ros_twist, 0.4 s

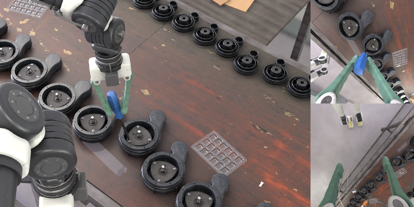R 423 85 406, 0 0 -100, 0 100 0, 124. L 536 533 180, 7 -13 -99, 100 4 7, 23. Camera 503 -343 1241, 10 64 -77, 99 -12 3

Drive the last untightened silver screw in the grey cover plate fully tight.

right_twist: {linear: {x: 0.000, y: 0.000, z: 0.000}, angular: {x: 0.00, y: 0.00, z: 0.00}}
right_gripper: {position: 0.124}
left_twist: {linear: {x: -0.002, y: 0.007, z: 0.000}, angular: {x: 0.01, y: -0.03, z: -0.23}}
left_gripper: {position: 0.000}
